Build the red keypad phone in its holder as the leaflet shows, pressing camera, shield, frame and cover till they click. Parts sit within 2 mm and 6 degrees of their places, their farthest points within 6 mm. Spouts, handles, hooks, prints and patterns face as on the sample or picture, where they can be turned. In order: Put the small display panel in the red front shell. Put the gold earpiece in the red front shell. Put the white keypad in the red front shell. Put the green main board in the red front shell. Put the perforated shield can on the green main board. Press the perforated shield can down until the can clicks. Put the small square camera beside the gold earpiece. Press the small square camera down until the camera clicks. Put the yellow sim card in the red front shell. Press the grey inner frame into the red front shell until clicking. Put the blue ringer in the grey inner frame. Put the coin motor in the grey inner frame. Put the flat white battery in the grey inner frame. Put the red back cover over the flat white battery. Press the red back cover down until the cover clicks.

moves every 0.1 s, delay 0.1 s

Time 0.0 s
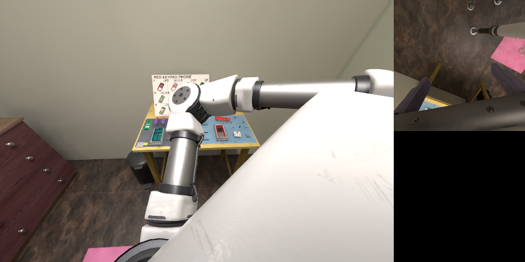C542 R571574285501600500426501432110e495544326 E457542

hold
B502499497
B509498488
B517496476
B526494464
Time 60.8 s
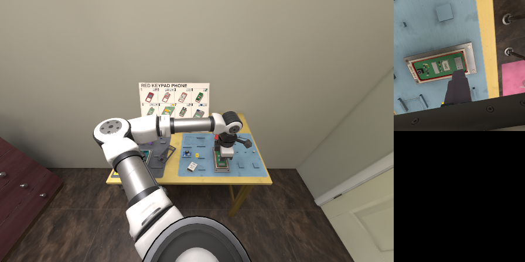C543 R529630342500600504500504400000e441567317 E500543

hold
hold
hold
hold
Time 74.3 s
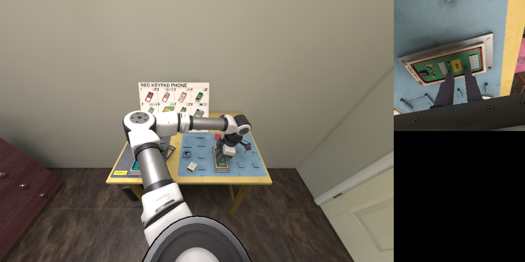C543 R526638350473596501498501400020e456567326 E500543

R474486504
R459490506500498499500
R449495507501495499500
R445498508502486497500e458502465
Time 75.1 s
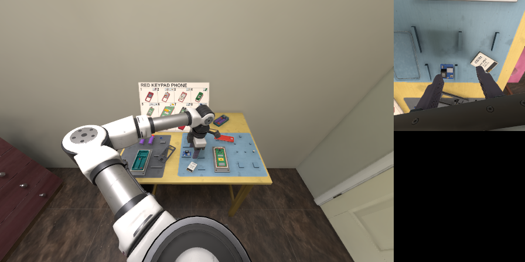C543 R491632355480598500531506405060e429564304 E500543

R444508510511460496500
R449510509510464498500
R457509507508470499500
R473506504506481500500
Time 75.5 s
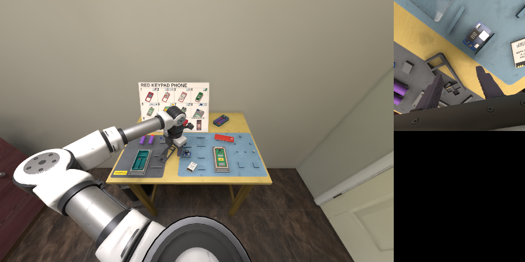C543 R467635359486599505579514440060e418567287 E500543

R486503503503490501500
R495501501501496501500
hold
R500500500
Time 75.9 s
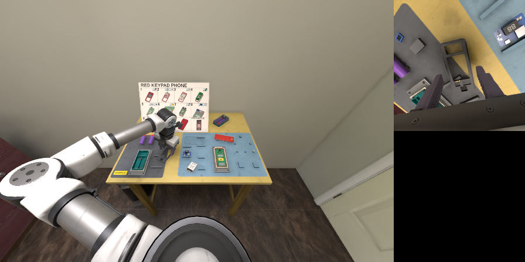C543 R459637361485599507589517457060e416569283 E500543

hold
hold
R500502500
R499504500
R499505501500500499500
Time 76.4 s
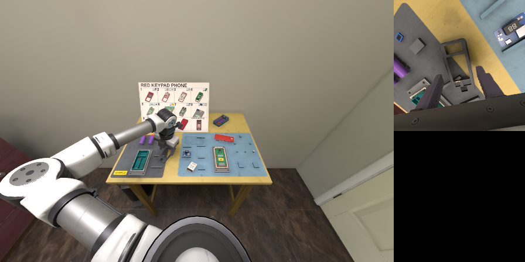C543 R459637361484598508589517457060e416569283 E500543

R499506501e498509498
R499507500e498508498
R499509500
R499508501
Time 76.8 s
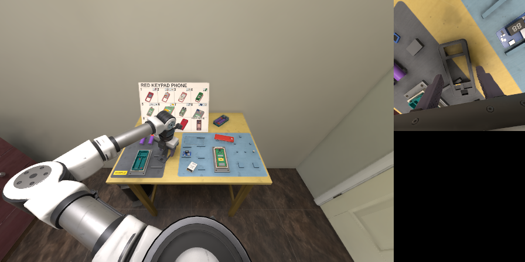C543 R458640361485599508589517457060e416572283 E500543

R499505501
hold
hold
R500500500501500500483
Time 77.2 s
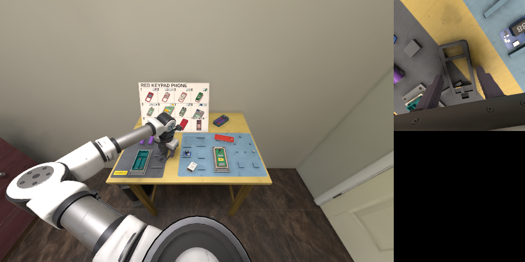C543 R458642361485599508589517457060e416573283 E500543

hold
R500500500500500500500
hold
hold
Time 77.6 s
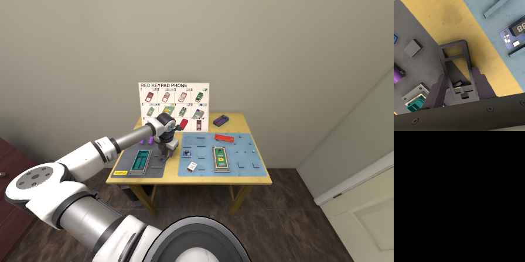C543 R458642361485599508589517457045e415573283 E500543

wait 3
R500498500
R501495500500501500500
R504489499500503500500
R508484499500508500500
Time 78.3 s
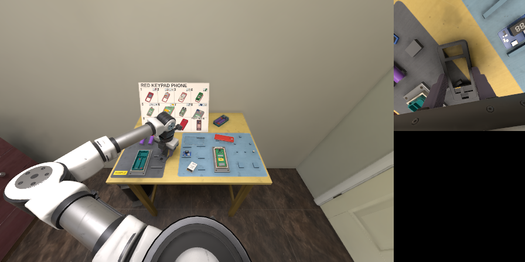C543 R459641361485599508588517456045e415572283 E500543

R519481499499521499500
R532482498498533498500
R542487497497544498500
R548493496497550498500
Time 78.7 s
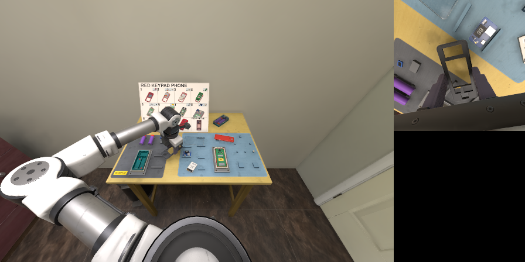C543 R469633360490599511567515427045e416568284 E500543

R550498495497552498500
R550500495496553499500e512507524
R550500495496553500500e515509528
R549500494497553500500e518506529
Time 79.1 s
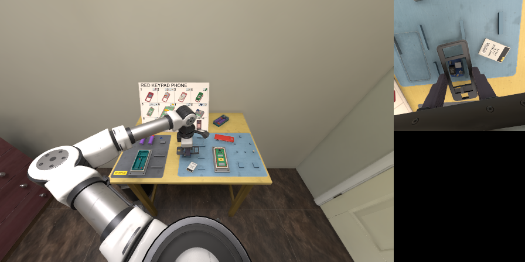C543 R491632358500600510495510401045e421569293 E500543

R549501494497553501500e521504531
R549502494497553502500
R548505495497553502500
R546508495498552502500
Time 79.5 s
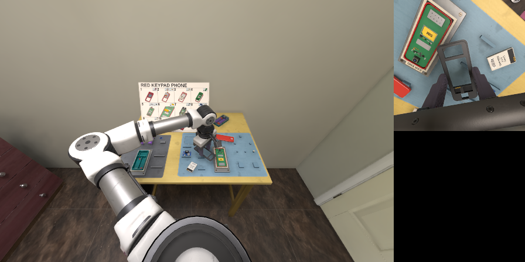C543 R512632356503600504425505434045e430571306 E500543

R542509495499547502500
R535509496500539502500
R523506497500526501500
R512503499500514500500
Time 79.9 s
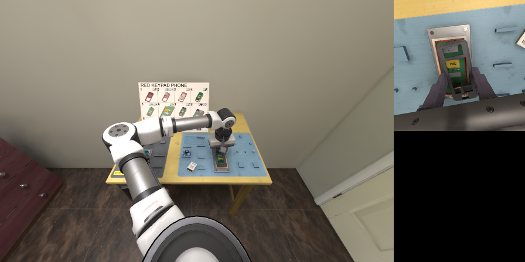C543 R529636353501600501400501493045e443573319 E500543

R504501500500505500500
R501501500500501500500
hold
hold
hold
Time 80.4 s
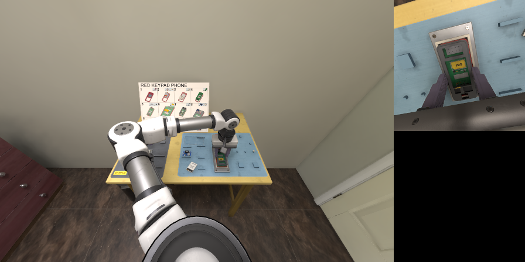C543 R531637353501600501400501500045e446573321 E500543

hold
R499501500
R499503500
R500503500
R500503500
R500503500
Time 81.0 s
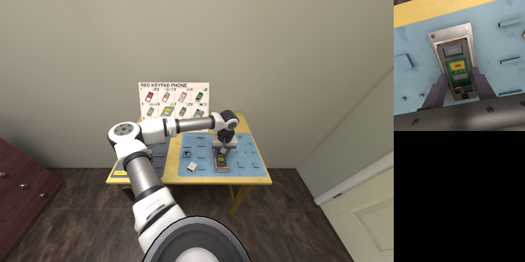C543 R530638353501600501400501500045e446574321 E500543

R500502500
R500502500
hold
hold
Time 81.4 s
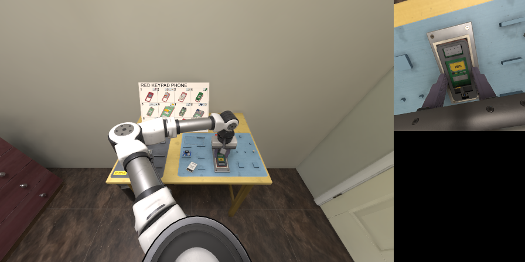C543 R530639353501600501400501500045e446574321 E500543

R500502500
R500504500
R500508500
R500511500499500500500
R500514500
R500517500
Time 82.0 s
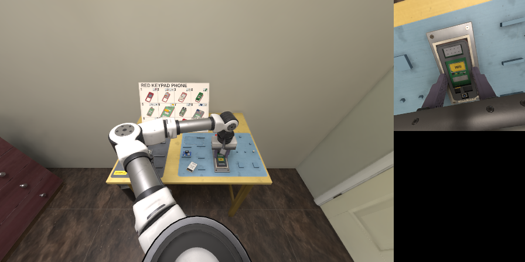C543 R531639354501600501400501500045e446575321 E500543

R500518500
R500519500
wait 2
R500514500
R500510500
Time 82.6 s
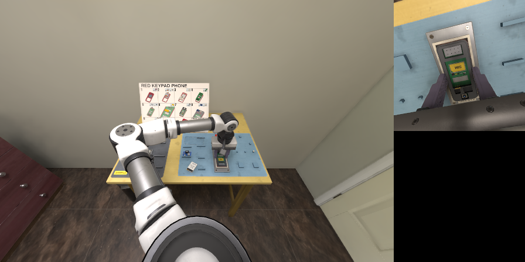C543 R531640354501600501400501500046e446575322 E500543

R500505500
R500502500500501500510
R500501500500501500506
hold
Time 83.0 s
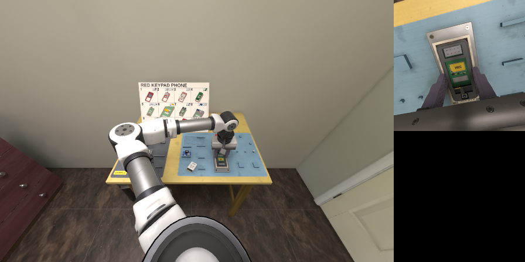C543 R530639353501600501400501500046e446574321 E500543

hold
hold
hold
hold
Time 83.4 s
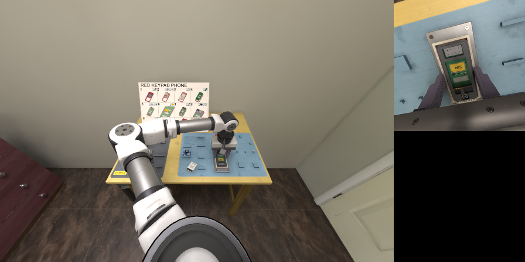C543 R530640353501600500400501501052e446574321 E500543

hold
R500498500
R500496500
R499492500500499500500
R497488502500497500469
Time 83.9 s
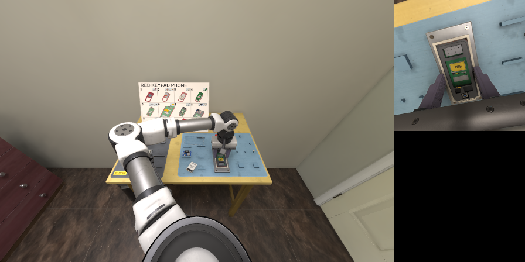C543 R530639353501600500400501501052e446574321 E500543

R487485506500492500500
R475486511500486500500
R462490516500479500500
R453495521500473500500e475500478
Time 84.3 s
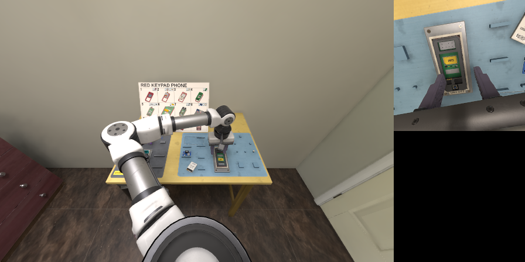C543 R525633356501600501401501489052e442571318 E500543

R448499523500470500500e477501478
R447500523500469500500e480500479
R446500523500469500500e482500480
R446500524500469501500e485502483
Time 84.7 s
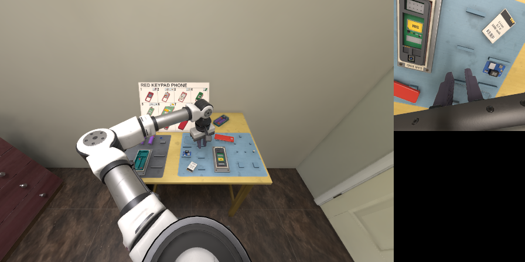C543 R503631365501600501415501448021e432570308 E500543

R446501524500469501500e489501487
R446501524500469501500
R446501524500469500500
R447503523501469500500
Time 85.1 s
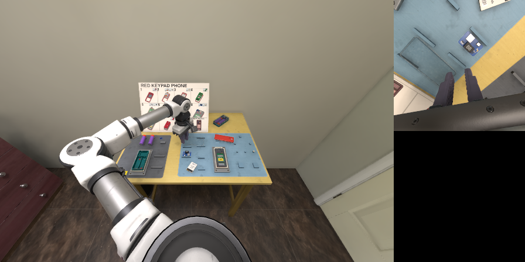C543 R479632376500600500447500415021e427571302 E500543

R447507523501469501500
R447511523500469501500
R453513521500473501500
R461512518501477501500
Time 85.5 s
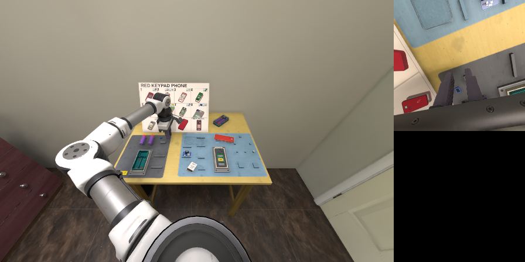C543 R456635386500600500492500400021e426573301 E500543

R474509512501485500500
R487505506500493500500
R496502503500497501500
R499500501
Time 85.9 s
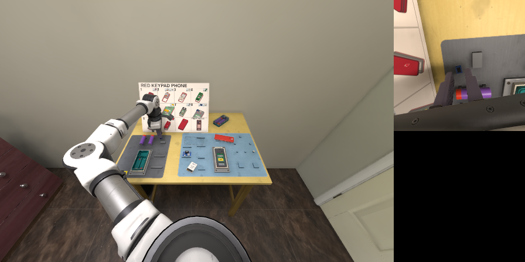C543 R444639392501600500516500401021e427575303 E500543

hold
hold
hold
R501502500
R502504500501501500500
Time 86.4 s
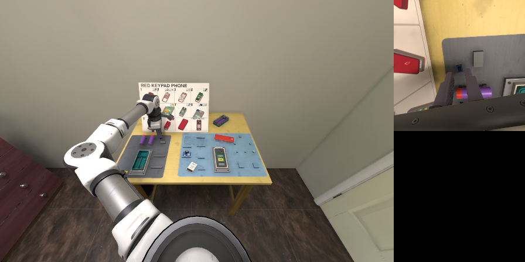C543 R444639392500600501517501402021e427575303 E500543

R502506500
R501506499
R501508499
R501509500
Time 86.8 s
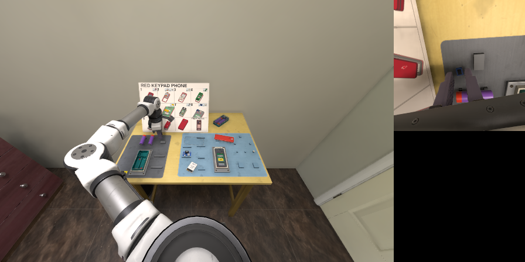C543 R444641392500600501516501401021e427576302 E500543

R500508500
R500505500
R500503500
R500501500
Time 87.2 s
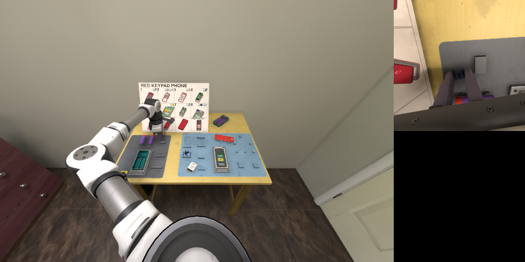C543 R445644392500600501516501401021e427578302 E500543

hold
R500499500500500500489
hold
R500500500
hold
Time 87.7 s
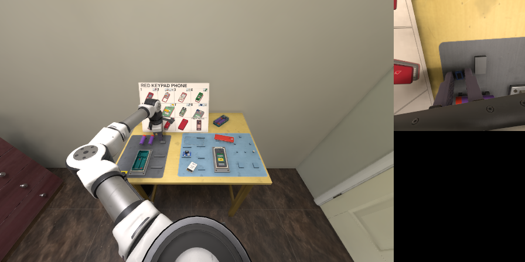C543 R445644392500600501516501401020e427578302 E500543

hold
hold
R500498500
R500494500
R503487499
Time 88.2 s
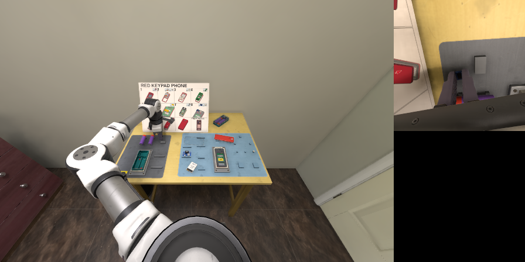C543 R445644392500600501516501401011e427578302 E500543

R508481497500501500500
R520477493
R531478489500502500500
R541485485499503500500
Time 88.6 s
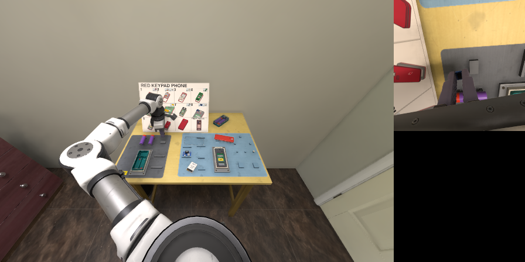C543 R451635389500600502515502401011e426574302 E500543

R547492483499503499500
R550497483500503499500
R550499483
R550500482500503500500
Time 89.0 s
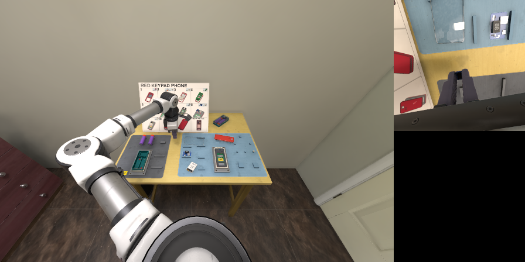C543 R471632382500600501511501401011e427570302 E500543

R550500482
R549500482499503499500
R550500483499503499500
R550501483500503500500e514503516
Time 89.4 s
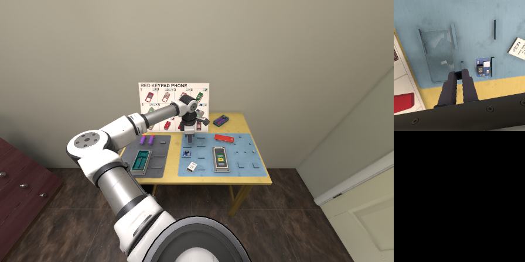C543 R493632374500600501507501400011e430569306 E500543

R550502482500503500500
R549506482500503500500
R548509483500503499500
R544510484499502499500
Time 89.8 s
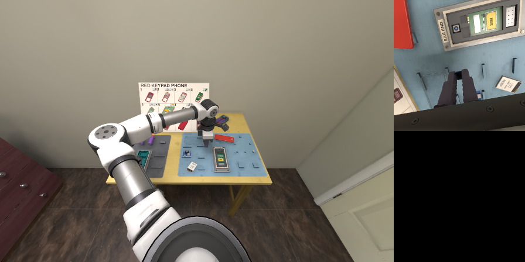C543 R514634366500600501502501400011e438569314 E500543

R537509487500502500500
R524507491500502500500
R512504495
R504501499
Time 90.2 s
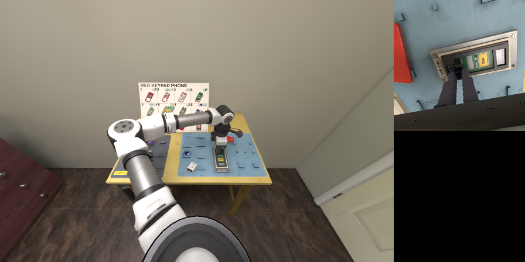C543 R528637361500600501499501400011e446571321 E500543

R501500500
hold
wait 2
R500501500
R499502500
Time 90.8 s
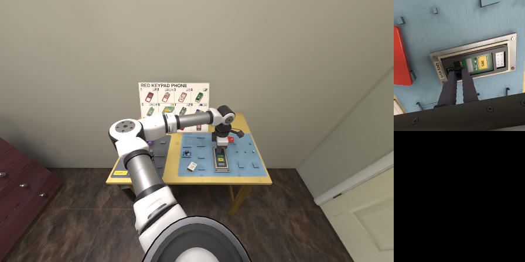C543 R528637361501600501499501400011e447571321 E500543

R499502500
R500502500
R500503500
R500503500500500500505
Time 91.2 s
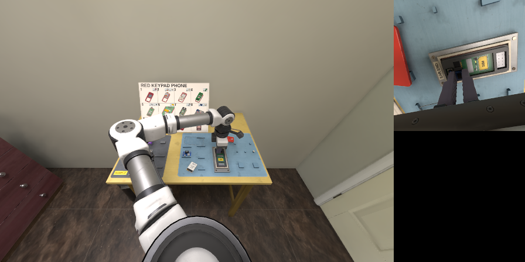C543 R528638361501600501499501400011e447572321 E500543

hold
hold
hold
hold
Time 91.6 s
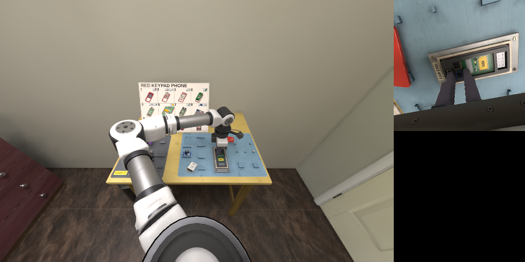C543 R528639361501600501499501400016e447572321 E500543

hold
R500499501
R500497501
R501493500
R503489500
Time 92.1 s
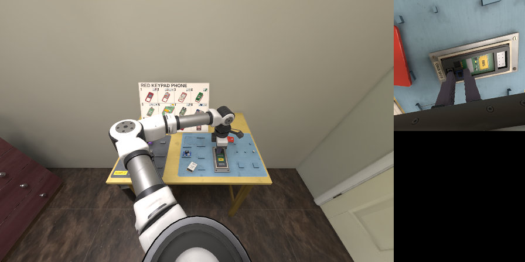C543 R528638361501600501499501400016e447572321 E500543

R513487501
R524488502
R537492503
R546496504
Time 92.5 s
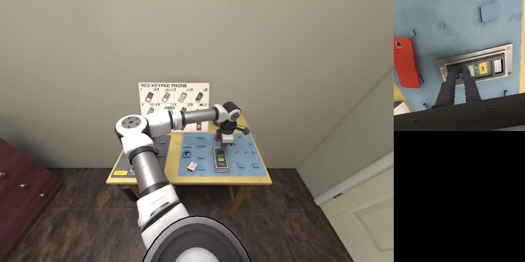C543 R536633362501600501499501400016e451569324 E500543

R551499504
R552502504
R553505504
R552507504
